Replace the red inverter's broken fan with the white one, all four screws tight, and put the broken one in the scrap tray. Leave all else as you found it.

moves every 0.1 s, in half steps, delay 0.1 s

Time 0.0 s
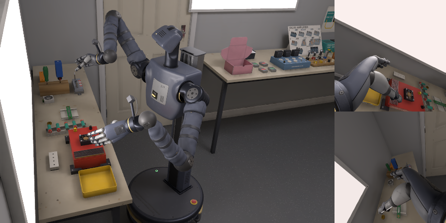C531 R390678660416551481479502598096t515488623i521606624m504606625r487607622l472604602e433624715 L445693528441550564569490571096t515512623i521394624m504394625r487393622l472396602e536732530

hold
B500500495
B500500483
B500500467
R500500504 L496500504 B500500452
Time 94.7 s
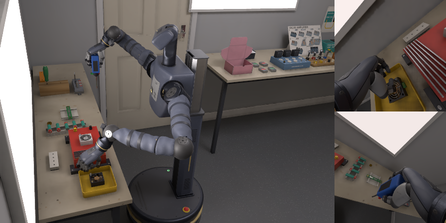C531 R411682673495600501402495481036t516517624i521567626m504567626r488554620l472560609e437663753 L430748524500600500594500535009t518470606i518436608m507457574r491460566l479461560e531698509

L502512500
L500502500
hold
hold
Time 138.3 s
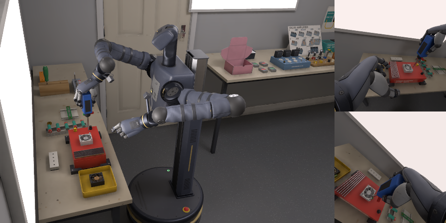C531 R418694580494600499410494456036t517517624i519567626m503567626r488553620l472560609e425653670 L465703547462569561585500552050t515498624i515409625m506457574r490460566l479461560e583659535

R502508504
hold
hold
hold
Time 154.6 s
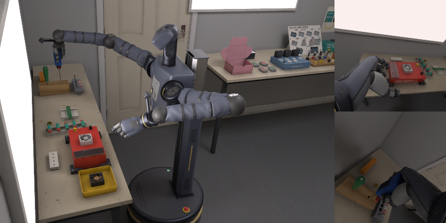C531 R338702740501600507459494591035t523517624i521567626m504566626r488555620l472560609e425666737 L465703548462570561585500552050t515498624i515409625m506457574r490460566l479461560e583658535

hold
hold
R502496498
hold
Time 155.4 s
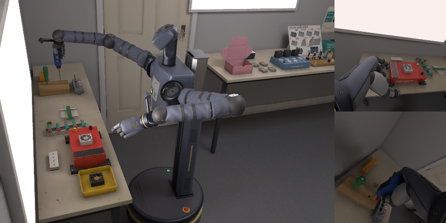C531 R338702739501600507459494591035t523517624i521567626m504566626r488555620l472560609e425666737 L465703548462570561585500552050t515498624i515409625m506457574r490460566l479461560e583658535

R502510498500492502500
R502514498500492502500
R502516498500494502500
R500518498
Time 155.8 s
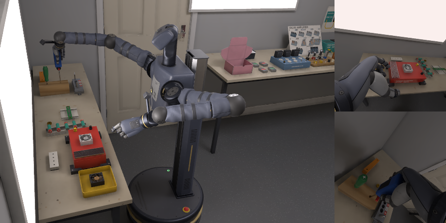C531 R338705739499600507454493589035t523517624i521567626m504566626r488555620l472560609e426667740 L465703548462570561585500552050t515498624i515409625m506457574r490460566l479461560e583658535

R500516498
R502508500
hold
hold
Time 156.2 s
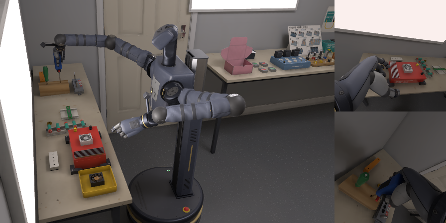C531 R338708739499600507454493589035t523517624i521567626m504566626r488555620l472560609e426669741 L465703548462570561585500552050t515498624i515409625m506457574r490460566l479461560e583658535

hold
R500516498
R500536498
R500548500500498500500e504512508
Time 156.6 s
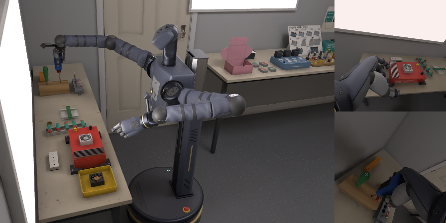C531 R338711738499600507454493589035t523517624i521567626m504566626r488555620l472560609e426669741 L465703547462569561585500552050t515498624i515409625m506457574r490460566l479461560e583658535

R500546500
R502538500
R502530500
R502516500
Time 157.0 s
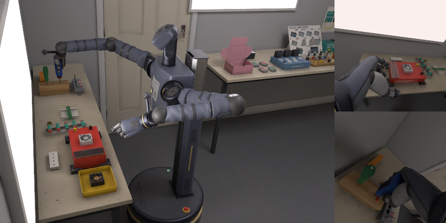C531 R338721739499600507453493588035t523517624i521567626m504566626r488555620l472560609e426673742 L465703548462570561585500552050t515498624i515409625m506457574r490460566l479461560e583658535

Rt500541485m501488495r500501500
hold
hold
R500498498t499522495i500486496m500494498
Rt501500500i500499500m499500500r500499500
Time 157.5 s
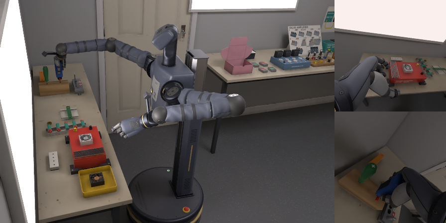C531 R338722739499600507453493588035t523517624i521567626m504566626r488555620l472560609e426674743 L465703548462570561585500552050t515498624i515409625m506457574r490460566l479461560e583658535

Rt500499500i500501500m500501500r500501500l500502500
Rt500497500i500502500m500502500r500503500l500503500
Rt500497499i500503499m500504499r500505500l500505500
Rt498495499i500509499m500509499r500513501l500512500
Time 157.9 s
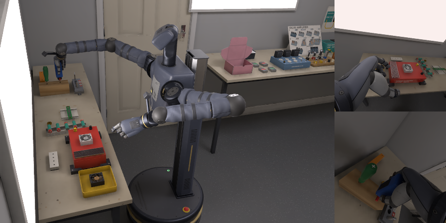C531 R338722738499600507453493588040t523514624i521570627m504568627r488556620l472562609e426674742 L465703548462570561585500552050t515498624i515409625m506457574r490460566l479461560e583658535

Rt495491500i500516499m500515499r500519502l499521501
Rt494494501m500514500r500524501
Rt495497501i500508500l501512500
Rt496501500i500502500r500511500l501506499
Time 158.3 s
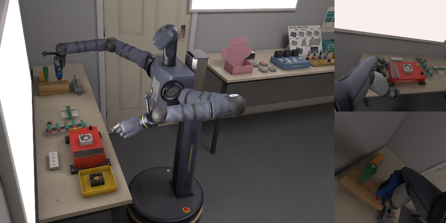C531 R338722738499600507453493588061t519507624i521584626m504582625r488575622l471581610e426674742 L465703547462569561585500552050t515498624i515409625m506457574r490460566l479461560e583658535

Rl501504499
hold
R502484500
R500456500
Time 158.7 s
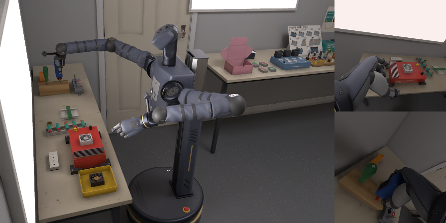C531 R338722738499600507453493588063t515508624i521586626m503585626r488586622l473588609e426674742 L465703547462569561585500552050t515498624i515409625m506457574r490460566l479461560e583658535

R500432500
R500418500
R502416502498498502500e502466494
R506418504498496502500e510462500
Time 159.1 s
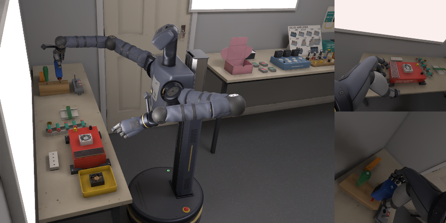C531 R338709738499600507453493588063t515508624i521586626m503585626r488586622l473588609e426669741 L465703548462569561585500552050t515498624i515409625m506457574r490460566l479461560e583658535

R512434514494488502500
R521464525488478502500
R529488533484472502500
R531496535482470505500
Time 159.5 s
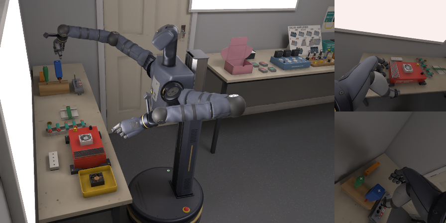C531 R340695741496600502445496583063t515508624i521586626m503585626r488586622l473588609e431664746 L465703547462569561585500552050t515498624i515409625m506457574r490460566l479461560e583659535

R529494533482468505500
R529492531482468505500
R529492529482470505500
R529494531482470505500
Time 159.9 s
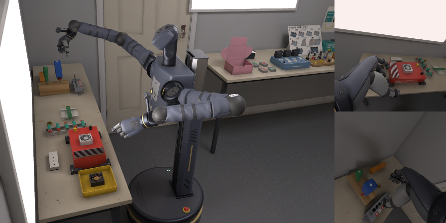C531 R347694748494599487427504568063t515508624i521586626m503585626r488586622l473588609e442669760 L465703548462569561585500552050t515498624i515409625m506457574r490460566l479461560e583659535

R529494533482470505500
R529494533484470504500
R527494531484470504500
R527494529484470502500
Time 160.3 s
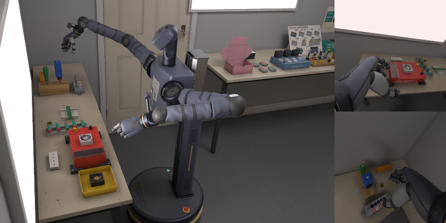C531 R354692755495596472411509545063t515508624i521586626m503585626r488586622l473588609e453675769 L465703548462569561585500552050t515498624i515409625m506457574r490460566l479461560e583659535

R523496525486476502500
R517496520488482504500
R510498512492488502500
hold
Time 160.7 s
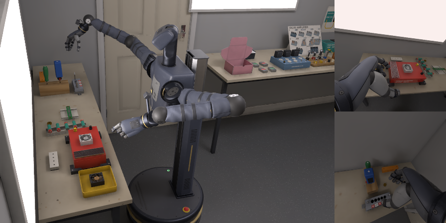C531 R359691759498593463405510530063t515508624i521586626m503585626r488586622l473588609e456676771 L465703548462569561585500552050t515498624i515409625m506457574r490460566l479461560e583659535

R500500500
hold
hold
hold
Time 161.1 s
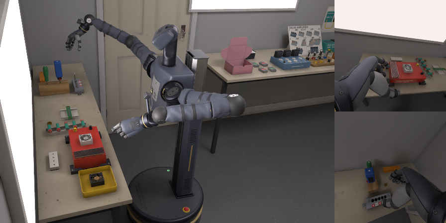C531 R359691760499592461404511528063t515508624i521586626m503585626r488586622l473588609e456677771 L465703548462570561585500552050t515498624i515409625m506457574r490460566l479461560e583659535

hold
R500502500
hold
hold
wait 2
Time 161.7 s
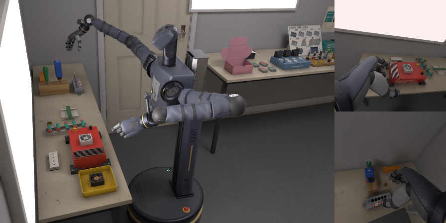C531 R359691760499592461404511528063t515508624i521586626m503585626r488586622l473588609e457677771 L465703548462570561585500552050t515498624i515409625m506457574r490460566l479461560e583659535

hold
hold
hold
hold
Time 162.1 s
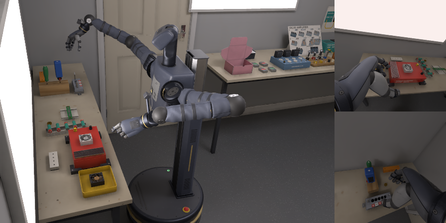C531 R359691760499592461404511528063t515508624i521586626m503585626r488586622l473588609e457677771 L465703548462570561585500552050t515498624i515409625m506457574r490460566l479461560e583659535

hold
hold
hold
hold
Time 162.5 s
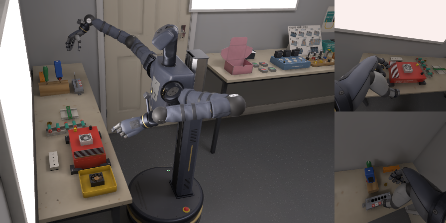C531 R359691760499592461404511528063t515508624i521586626m503585626r488586622l473588609e457677771 L465703548462570561585500552050t515498624i515409625m506457574r490460566l479461560e583659535

done
